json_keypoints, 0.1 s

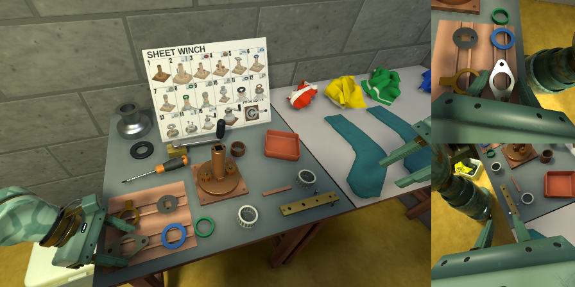R 466 -333 955, -10 57 -82, 99 17 -1, 41. L 317 225 810, 10 -60 -80, -99 -17 0, 62. Base. Head 6 46. Camera 180 8 1296, 69 7 -72, 10 -100 0
{"right": {"points": [478.7, -400.9, 1052.5, 436.4, -337.7, 954.8, 496.4, -327.4, 954.5]}, "left": {"points": [305.0, 297.0, 905.1, 276.4, 218.4, 809.7, 357.2, 232.1, 809.5]}, "base": [0.0, 0.0, 0.000], "head": [0.100, 0.797]}

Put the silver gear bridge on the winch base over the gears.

{"right": {"points": [478.6, -401.1, 1052.5, 436.3, -337.9, 954.8, 496.3, -327.5, 954.5]}, "left": {"points": [304.7, 297.5, 903.0, 276.3, 219.0, 807.5, 357.1, 232.7, 807.4]}, "head": [0.102, 0.797]}
